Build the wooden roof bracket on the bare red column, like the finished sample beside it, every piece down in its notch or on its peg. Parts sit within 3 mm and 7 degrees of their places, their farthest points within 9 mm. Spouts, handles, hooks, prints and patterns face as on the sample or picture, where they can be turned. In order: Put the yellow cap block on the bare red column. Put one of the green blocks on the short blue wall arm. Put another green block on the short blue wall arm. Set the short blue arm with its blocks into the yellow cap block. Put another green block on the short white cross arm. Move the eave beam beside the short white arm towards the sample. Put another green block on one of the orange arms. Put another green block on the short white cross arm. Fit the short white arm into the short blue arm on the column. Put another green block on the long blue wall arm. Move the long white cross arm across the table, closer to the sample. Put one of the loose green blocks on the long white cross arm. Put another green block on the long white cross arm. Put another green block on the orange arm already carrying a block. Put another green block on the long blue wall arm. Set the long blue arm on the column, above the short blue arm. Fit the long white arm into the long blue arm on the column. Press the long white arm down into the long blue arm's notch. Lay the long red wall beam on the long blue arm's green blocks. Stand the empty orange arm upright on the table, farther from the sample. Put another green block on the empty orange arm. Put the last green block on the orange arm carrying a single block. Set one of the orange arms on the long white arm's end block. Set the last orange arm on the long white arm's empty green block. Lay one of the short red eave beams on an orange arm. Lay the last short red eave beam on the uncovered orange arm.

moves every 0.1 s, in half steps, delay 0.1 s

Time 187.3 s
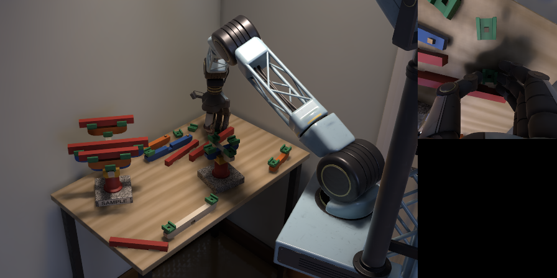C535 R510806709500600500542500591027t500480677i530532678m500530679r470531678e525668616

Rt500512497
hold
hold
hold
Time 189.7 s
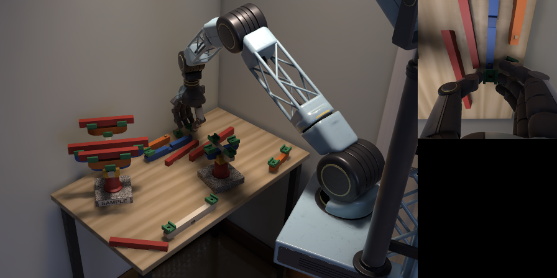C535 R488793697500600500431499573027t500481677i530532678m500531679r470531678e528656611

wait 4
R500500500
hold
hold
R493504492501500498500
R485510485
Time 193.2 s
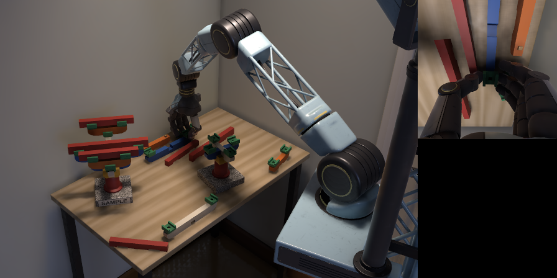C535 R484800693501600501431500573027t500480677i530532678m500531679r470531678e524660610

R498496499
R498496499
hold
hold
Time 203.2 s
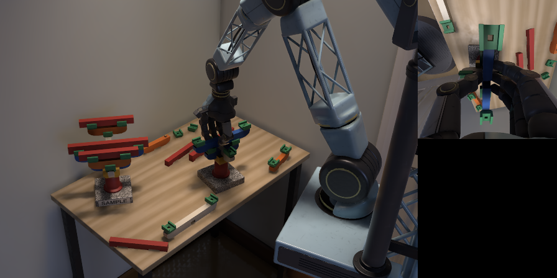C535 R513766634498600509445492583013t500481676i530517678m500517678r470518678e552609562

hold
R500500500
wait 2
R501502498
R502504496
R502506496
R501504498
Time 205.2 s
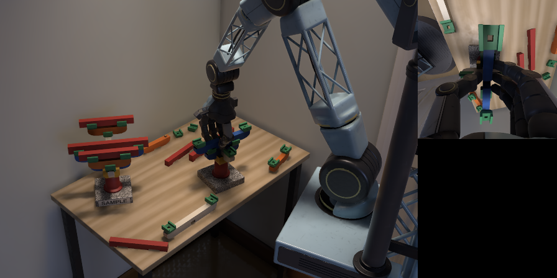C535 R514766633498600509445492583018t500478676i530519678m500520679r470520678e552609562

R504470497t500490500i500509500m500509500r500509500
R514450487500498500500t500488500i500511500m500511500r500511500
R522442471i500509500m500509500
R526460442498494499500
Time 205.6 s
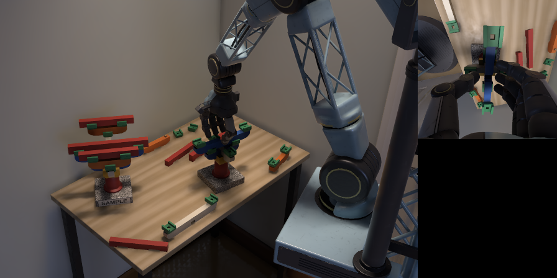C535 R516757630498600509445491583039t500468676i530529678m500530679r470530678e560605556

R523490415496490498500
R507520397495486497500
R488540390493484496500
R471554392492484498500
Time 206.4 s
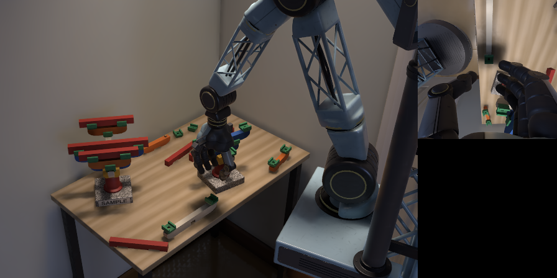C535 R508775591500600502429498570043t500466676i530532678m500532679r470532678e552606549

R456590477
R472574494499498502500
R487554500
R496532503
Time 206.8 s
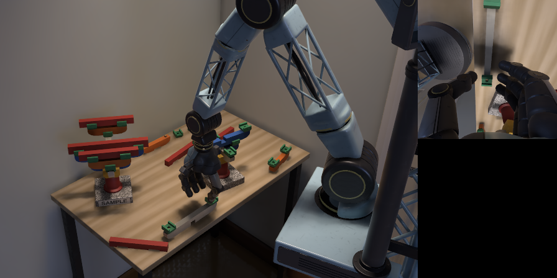C535 R501790587500600501427500568043t500466676i530532678m500532679r470532678e537615556

R499518502
hold
hold
R500500500
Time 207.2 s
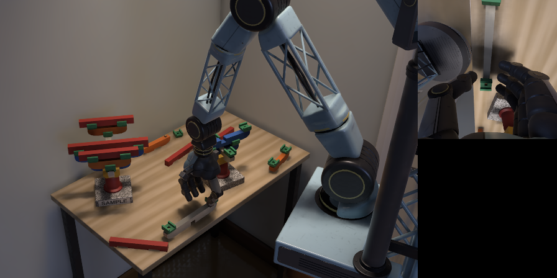C535 R501793588499600500427499568043t500466676i530532678m500532679r470532678e535617558

hold
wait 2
R498514499
R499532497500502500500
R499544497
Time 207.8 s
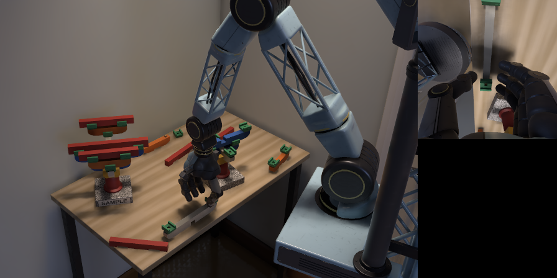C535 R501795587499600500427499569043t500466676i530532678m500532679r470532678e533619559

R500544500
R500536500
R500526500500500500500
hold
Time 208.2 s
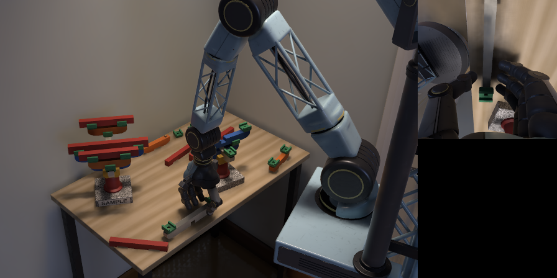C535 R501803587500600500428500569043t500466676i530532678m500532679r470532678e527624564

R500504500
hold
hold
Rt500502500i500498500m500497500r500498500
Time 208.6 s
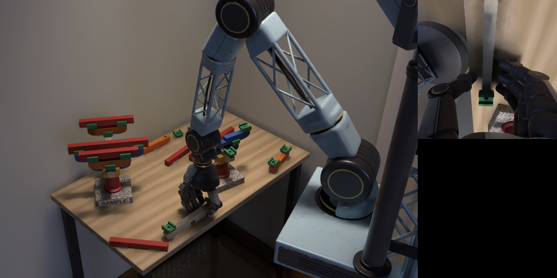C535 R501805587500600500428500569043t500466676i530532678m500532679r470532678e527625564

R502502501t500506500i500495500m500494500r500494500
Rt500509500i500491500m500490500r500491500
Rt500511500i500489500m500489500r500489500
Rt500512500i500488500m500488500r500488500
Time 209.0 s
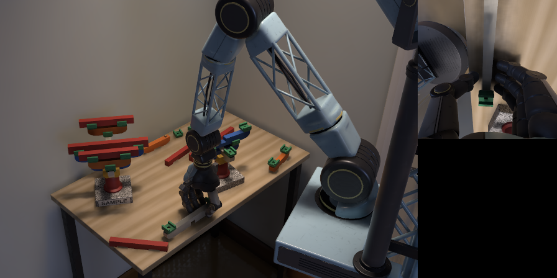C535 R501805587500600500428500569027t500473676i530524678m500524679r470524678e527625565

Rt500512500i500489500m500493500r500489500
Rt500505500i500495500m500493500r500494500
R500498500t500502499i500499499m500497499r500498499
R501486498t500509496i500496498m500494498r500495498
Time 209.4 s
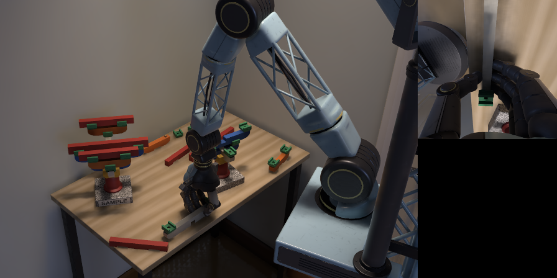C535 R501805587500600500428499569016t500478677i530518679m500517679r470517679e527625565

R501468498t500516493i500492496m500491496r500492496
R505438498t500519492i500491497m500490496r500491497
R511414501t500519492i500490496m500489495r500491496
R520396501t500520492r500490497
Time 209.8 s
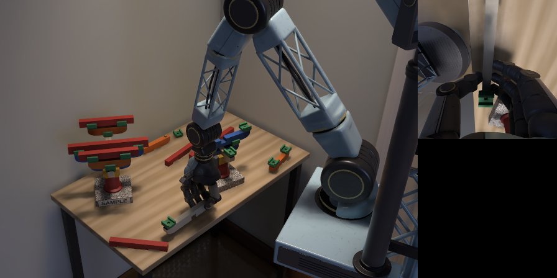C535 R502793587499600501428499569014t500480676i530517678m500517679r470516678e536616557

R527390505498496499500i500489496m500489495r500490496e596438442
R534388518500486500500t500520491
R537392533500476500500m500488495
R536408553500464500500
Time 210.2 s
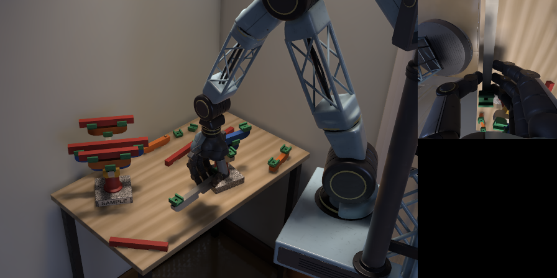C535 R509769591499600501421498562014t500480676i530517678m500517678r470516678e558604548

R529426570500454500500
R521442581500448500500
R515456587500444500500
R506468591502444501500
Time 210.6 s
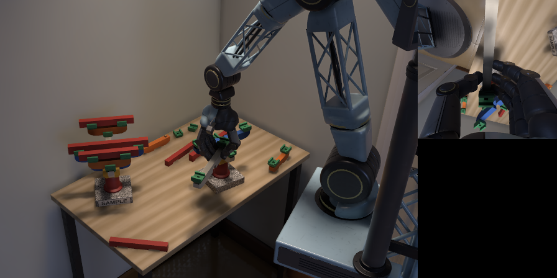C535 R514756607498600500404498529013t500480676i530517678m500517678r470516678e569601550

R499478592502444501500
R494484592501444503500
R492490593501444503500
R488496591501444503500
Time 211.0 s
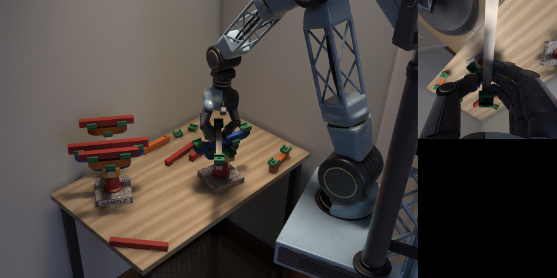C535 R513752627496600499401496488013t500480676i530517678m500517678r470516678e567604560

R487500588501444503500
R486504578499448502500
R487510568499454502500
R489518546501468503500
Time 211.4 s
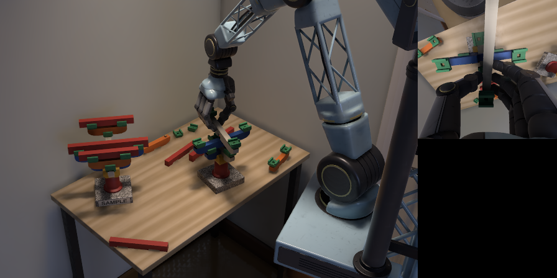C535 R510753644496600497413495451013t500480676i530517678m500517678r470516678e562609573

R493522526501484503500
R497518510502494501500
R498510504
R500504500500500500500
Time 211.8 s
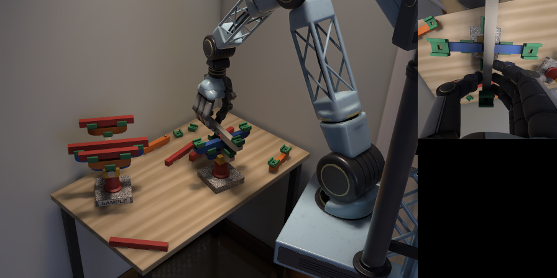C535 R509757647495600497417494444013t500480676i530517678m500517678r470516678e561611577

hold
hold
hold
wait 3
R503502499497500496500
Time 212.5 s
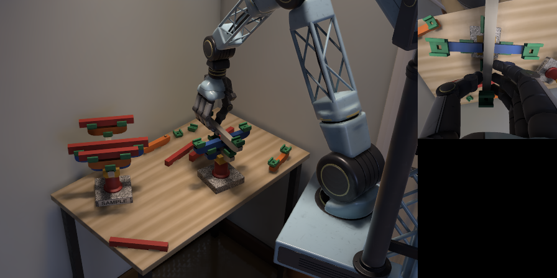C535 R509757647495600497417494445013t500480676i530517678m500517678r470516678e561611577

R503504499494498494500
R500506500494498494500
R500506500494498494500
R500508500
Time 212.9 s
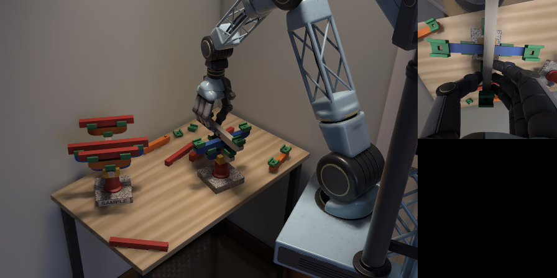C535 R509758647499600493417495444013t500480676i530517678m500517678r470516678e558613579

R500510500
R500514500
R501514498
R502516501t500521491i500488496r500489496
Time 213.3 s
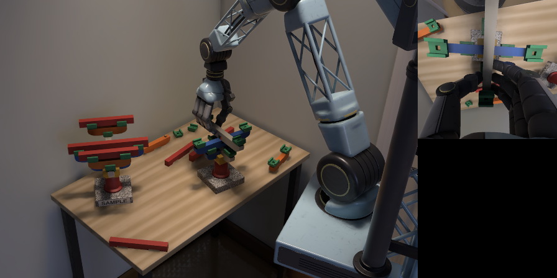C535 R509761647499600492417495444013t500480675i530517678m500517678r470517678e557614581

R502514501r500488496
Rm500487496
hold
hold
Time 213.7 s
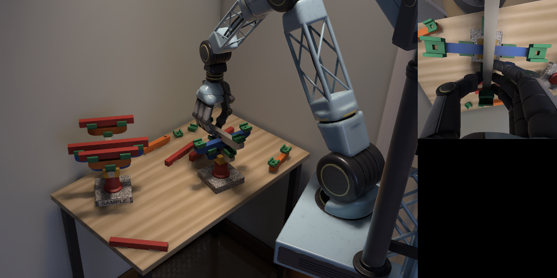C535 R509762647500600492417495444013t500480675i530517678m500517678r470517679e557615582

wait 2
R500500500504500502500
R500496500507500504500
R502494501509500505500
R503496499511500506500
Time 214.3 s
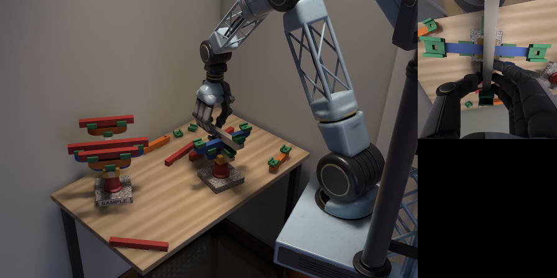C535 R509762647498600494417495444013t500480675i530517678m500517679r470517679e558614580

R501498498511500506500t500520492i500489496m500488495
R501496498509500505500
R501496498509500505500
R500498500509500505500
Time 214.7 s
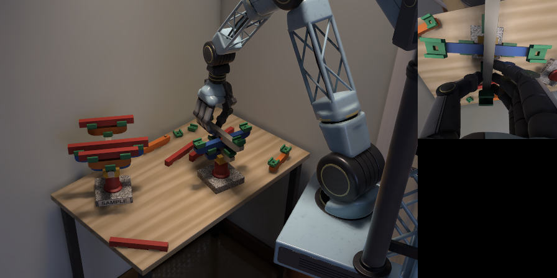C535 R509761647495600500417496444013t500480676i530517678m500517678r470517679e560611577

hold
R500500500
hold
hold
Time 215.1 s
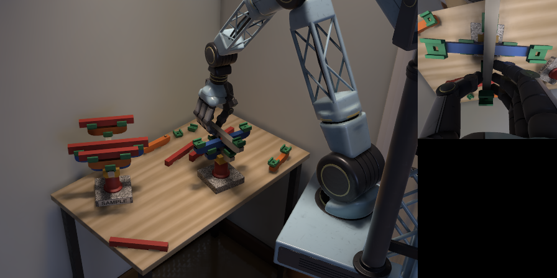C535 R509760647494600503417496444013t500480676i530517678m500517678r470517679e561611576

R500500500502500501500
hold
hold
R499502502
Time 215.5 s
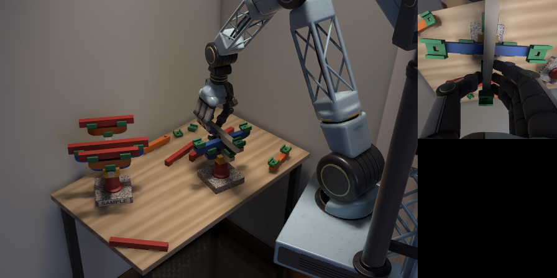C535 R509760647493600503417496444013t500480676i530517678m500517678r470517679e561611576

R499504502
R500506500
R500508500
hold
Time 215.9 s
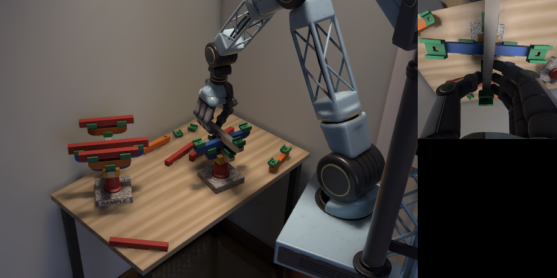C535 R509761647493600503417496444013t500480676i530517678m500517678r470517679e560611576

hold
hold
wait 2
R503504499
hold
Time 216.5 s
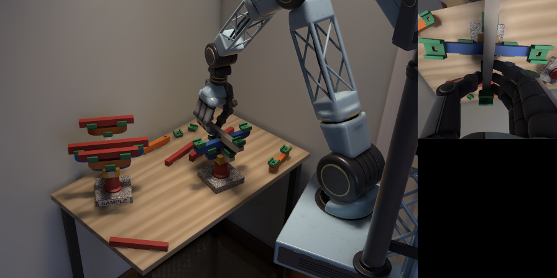C535 R509761647493600503417496444013t500480676i530517678m500517678r470517679e560611576

R502504496
R502506496
Rm500488496r500487495
hold
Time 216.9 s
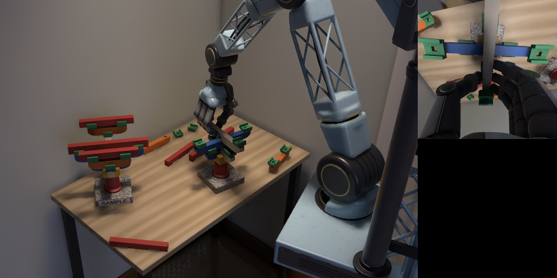C535 R510762647493600503417496444013t500480676i530517678m500517678r470517679e560611576

hold
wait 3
R501504498504500502500
R501506498505500503500
R503506499
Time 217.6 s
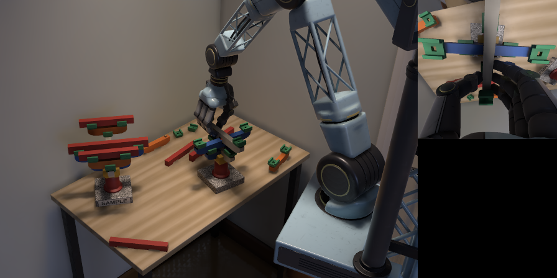C535 R510762647493600504417496444013t500480676i530517678m500517678r470517679e561611576

R503506499504500502500
hold
hold
hold
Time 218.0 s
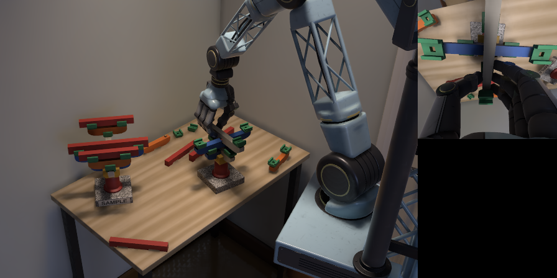C535 R510762646492600505417496444013t500480676i530517678m500517678r470517679e561610576

hold
R500500500504500505500
R500500500508500506500
R501500498511500506500
R502502496509500505500
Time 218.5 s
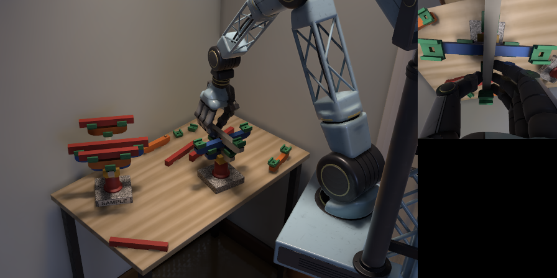C535 R510762647489599508417496444013t500480676i530517678m500517678r470517679e562609574

R501502498509498505500
R503504499507498504500
R501506498505500503500t500519492r500487494
R500508500504500505500
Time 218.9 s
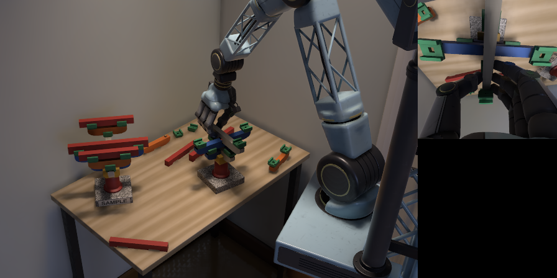C535 R510762646487598513418497443013t500480676i530517678m500517678r470517679e563608573

R502506501
hold
hold
hold
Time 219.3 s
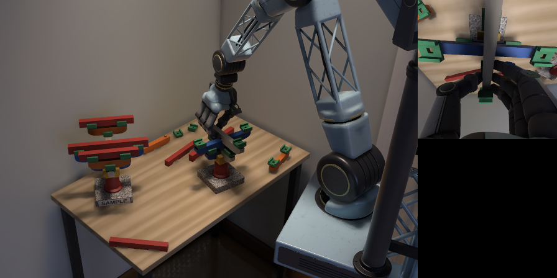C535 R510762646486598514418496443013t500480676i530517678m500517678r470517679e564608573

hold
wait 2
R500504500504500502500
hold
hold
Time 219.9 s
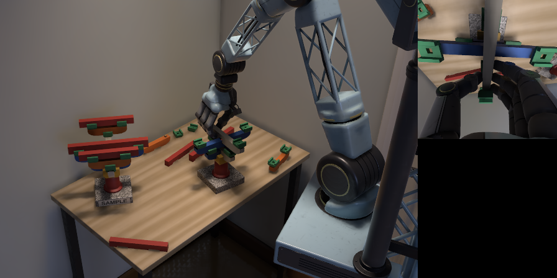C535 R510762646485598515418496443013t500480676i530517678m500517678r470517679e564608573

R503504499
hold
R501504498504500502500t500520492r500486494
hold
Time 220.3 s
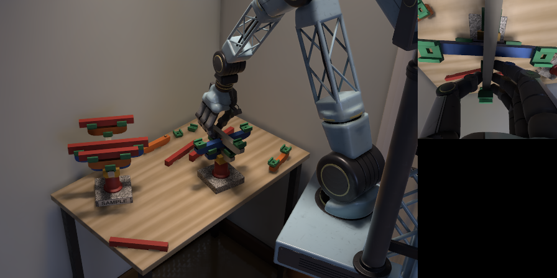C535 R510762646485598515418496443013t500480676i530517678m500517678r470517678e564608572

hold
hold
R502504501504500502500
hold
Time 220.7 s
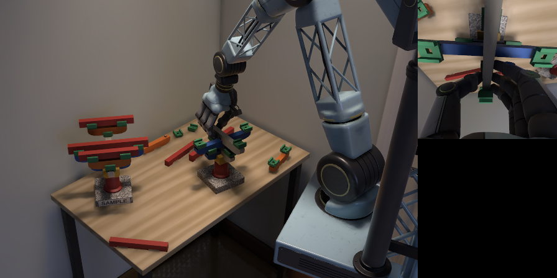C535 R510762646484597516418496443013t500480676i530517678m500517678r470516678e565608572

hold
R500504500
R500504500504500502500
hold
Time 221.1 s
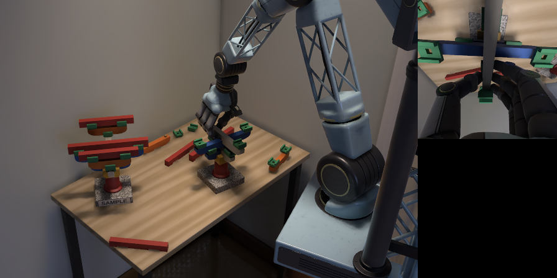C535 R510763646484597517418496443013t500480676i530517678m500517678r470516678e565608572

hold
hold
hold
R501504498504500502500
hold
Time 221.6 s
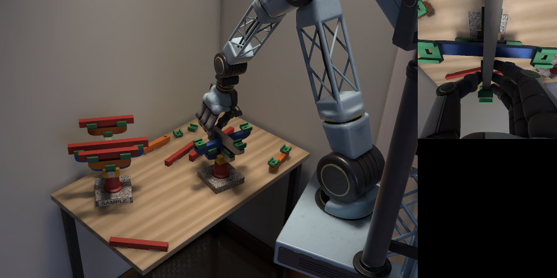C535 R510763646483597518418496443013t500480676i530517678m500517678r470517678e565608572

hold
hold
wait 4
R500506500504500502500
hold
